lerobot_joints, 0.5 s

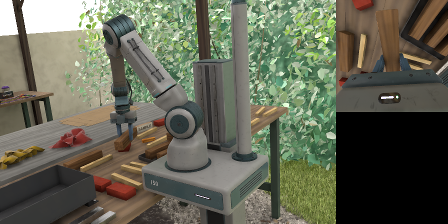R joints 70 31 -41 119 32 42 21, -41 -419 124, 1 0 -100, -45 89 -1, 40. Torso joints 549. Base. Camera 952 686 585, -74 -63 -24, -63 77 -9
{"j1.pos": 70.3, "j2.pos": 31.0, "j3.pos": -41.2, "j4.pos": 118.9, "j5.pos": 31.9, "j6.pos": 41.5, "j7.pos": 20.9, "grip.pos": 36, "t1.pos": 548.6, "forward.pos": 0.0, "left.pos": 0.0, "turn_left.pos": 0.0}

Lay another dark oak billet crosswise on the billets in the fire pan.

{"j1.pos": 79.7, "j2.pos": 24.3, "j3.pos": -39.0, "j4.pos": 124.0, "j5.pos": 24.7, "j6.pos": 39.4, "j7.pos": -4.4, "grip.pos": 28, "t1.pos": 548.6, "forward.pos": 0.0, "left.pos": 0.0, "turn_left.pos": 0.0}
